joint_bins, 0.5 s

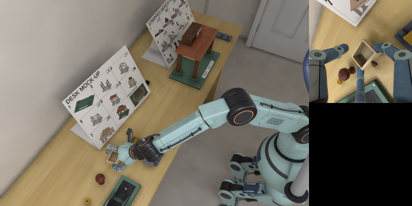R joints -40 47 69 -58 31 -106, 621 427 63, 66 9 -74, -74 -10 -67, 60, tips 0 -36 146, 34 20 147, -34 20 147. Torso joints 226. Base. Camera 227 810 1167, 27 -53 -80, -88 -47 1

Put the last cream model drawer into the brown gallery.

151 92 174 102 113 139 79 128 128 128 126 127 127 129 127 128 128 128 128 128
